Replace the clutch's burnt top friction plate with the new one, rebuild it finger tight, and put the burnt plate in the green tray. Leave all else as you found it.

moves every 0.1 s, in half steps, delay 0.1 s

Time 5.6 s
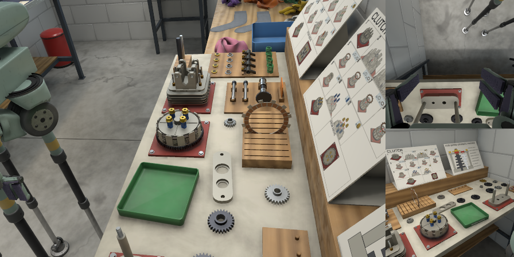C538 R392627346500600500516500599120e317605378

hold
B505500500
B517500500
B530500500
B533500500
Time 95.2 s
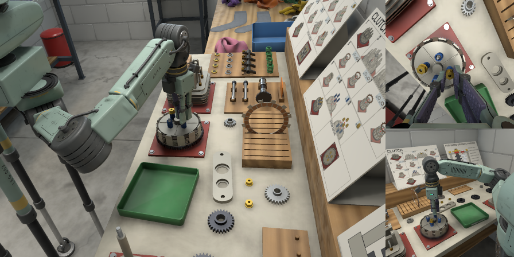C538 R477643452500600500574500432016e430607380

R502500500500548498510e488478499
R502500500500598498507e477456501
R500500500500618500500e474448504
R500500500500620500500e474448506
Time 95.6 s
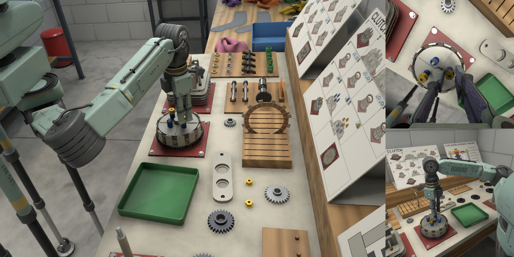C538 R477643452500600500537500407026e428603380

R500498500500620500500e485472502
R500498500500618500500
R500500500502616500500e498500500
R500500500500620500500e503512497
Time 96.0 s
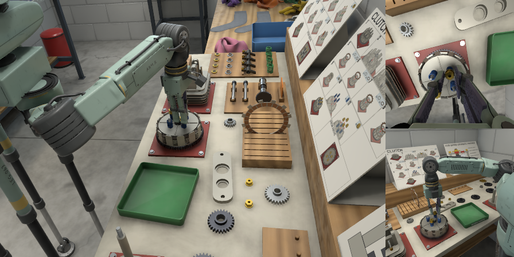C538 R477643452500600500453500412023e424595381

R500502500500620500500e500504498
R500500500500616500500e500500500
R500500500500618500500e496494499
R500500500500618500500e500500500
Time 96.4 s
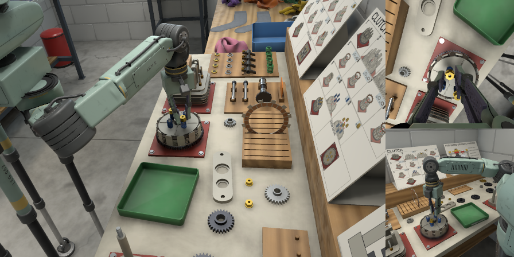C538 R477643452500600500402500479023e424596380

R500500500500618500500e500500500
R500500500500618500500e500498502
R500500500500616500500e502504500
R500500500500620500500e502502500
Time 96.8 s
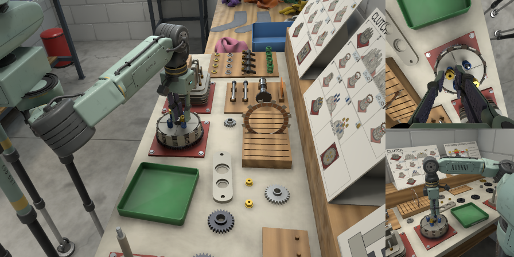C538 R477643452500600500421500561023e424596380

R500500500500618500500e500500500
R500500500500620500500e500500500
R500500500500618500500e500500500
R500500500500616500500e502504499
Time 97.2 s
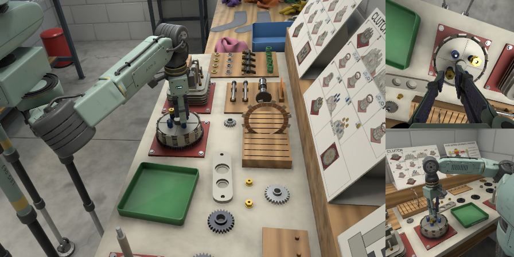C538 R477643452500600500508500600023e424596380

R500500500500616500500e500502498
R500500500500618500500e498496500
R500500500500618500500e500500500
R500500500500610500477e498496501
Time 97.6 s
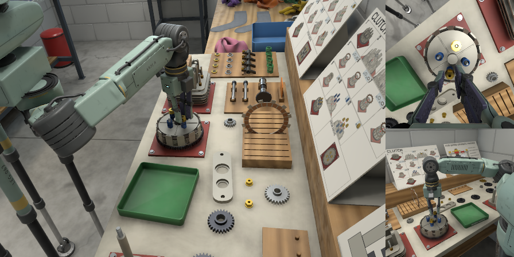C538 R477643452500600500573500568023e424596380

R500500500500570500500
R500500500500528500500
R500500500
hold
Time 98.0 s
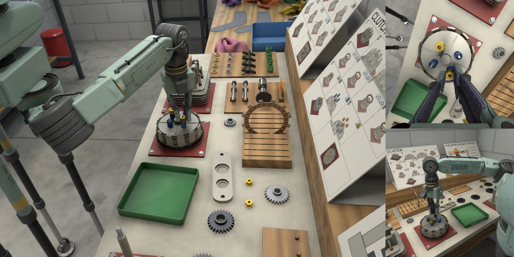C538 R477643452500600500595500531017e424595381

hold
hold
hold
R500500500500490500500
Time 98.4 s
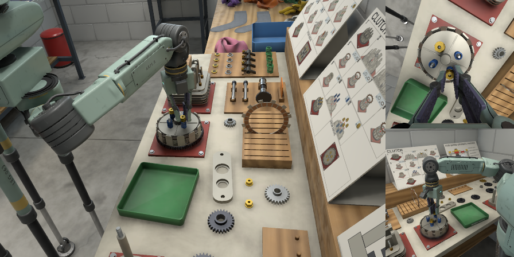C538 R477643452500600500595500531016e424595381

R500500500500450500500
R500500500500408500500
R500500500500388500500e524548494
R500500500500382500500e517536496
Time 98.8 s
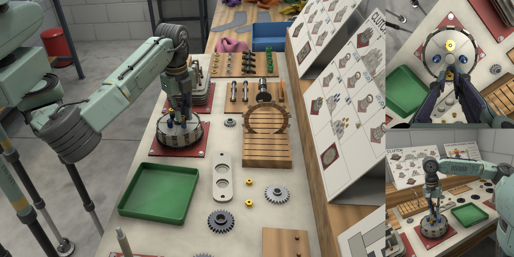C538 R477643452500600500572500570016e426600380

R500500500500382500500e506514500
R500500500500384500500e498498500
R500500500500384500500e500502500
R500500498500382500500e498498500
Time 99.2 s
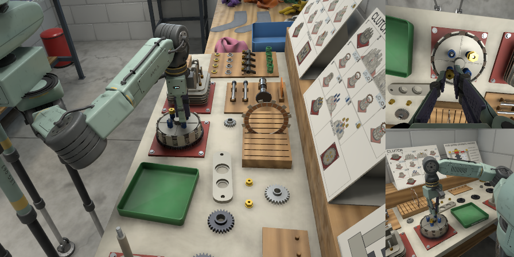C538 R477643452501600500482500598016e428604379

R500500498500382502500e502506499
R500500498500382500500e500500500
R500500498500384500500e502504500
R500500498500384500500e500496502
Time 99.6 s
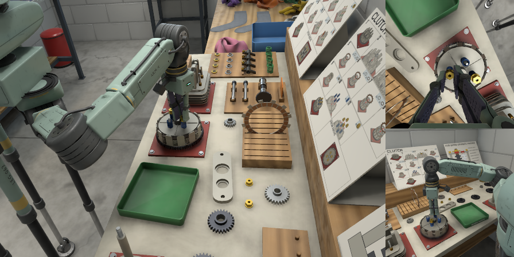C538 R477643452500600500419500559016e429604379

R500500498500382500500e498494501
R500500498500382500500e500496502
R500500498500382500500e496494499
R500500498500382500500e502502500
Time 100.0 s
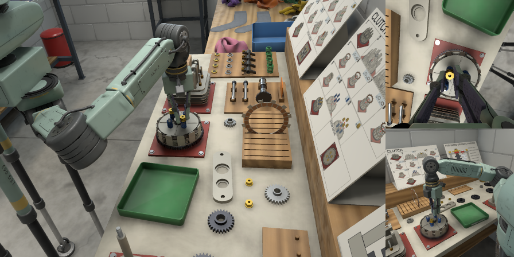C538 R477643452500600500403500476016e428604380

R500500498500384500500e502502500
R500500498500382500500e504506501
R500500498500382498500e496496499
R500500498500380498500e498498500
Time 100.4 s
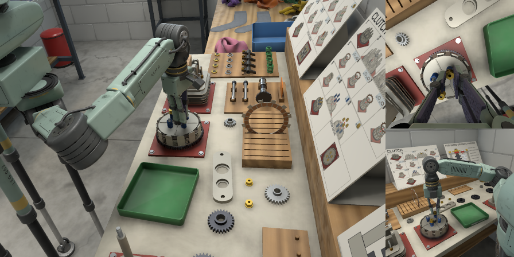C538 R477643452499600500455500411016e429604380

R500500498500382500500e500498500
R502500499500382500500e508516500
R500500500500384498500e502510499
R500500500500390498500e502506500
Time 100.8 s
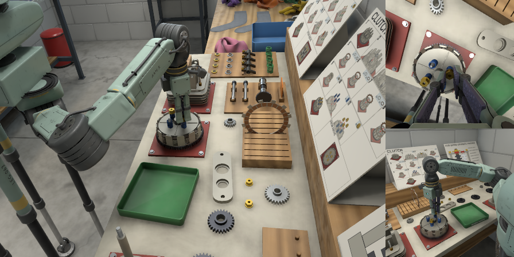C538 R477643452499600500539500408016e429605380

R500500500500428500500
R500500500500476500500
hold
hold
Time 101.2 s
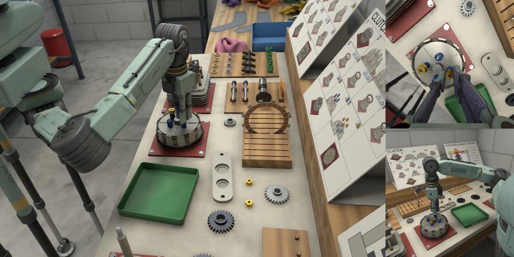C538 R477643452500600500574500432016e430607380

R500500500500548500510e490478500
R500500500500598500507e479458501
R500500500500616500500e474450504
R500500498500618500500
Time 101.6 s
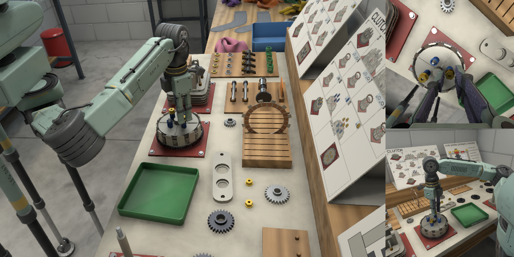C538 R477643452500600500536500407023e428602380

R502498500500618500500e485472502
R500500500500618500500e494488500
R500500500500618500500e498498500
R500500500500620500500e500504498
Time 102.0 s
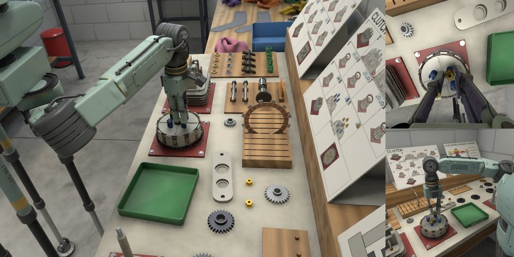C538 R477643452500600500453500412023e425596380

R500500500500620500500e498496501
R500500500500620500500e500500500
R500500500500618500500e502504499
R500500500500616500500e502500500
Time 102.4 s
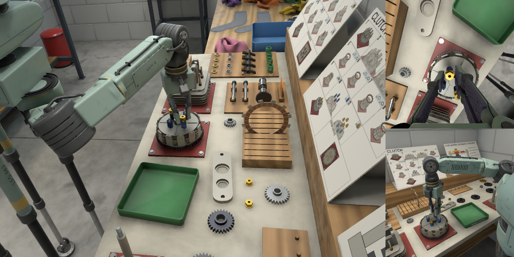C538 R477643452500600500402500481023e424596380

R500500500500616500500e502502500
R500500500500620500500e496494501
R500500500500616500500e501500502
R500500500500618500500e500496502
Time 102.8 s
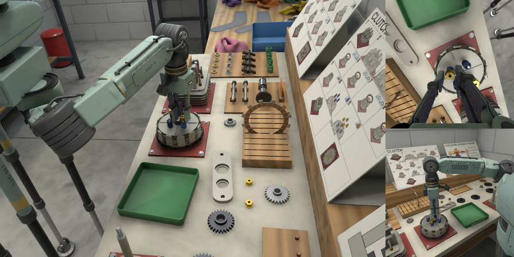C538 R477643452500600500422500562023e424596380

R500500500500618500500e500498502
R500500500500618500500e504508499
R500500500500618500500e500500500
R500500500500616500500e500498500
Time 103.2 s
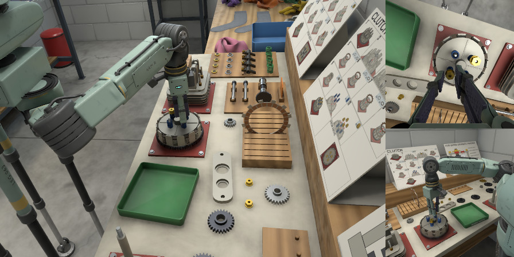C538 R477643452500600500498500600023e424596380

R500500500500616500500e500500500
R500500500500618500500e500498500
R500500500500618500500e502504499
R500500500500608500477
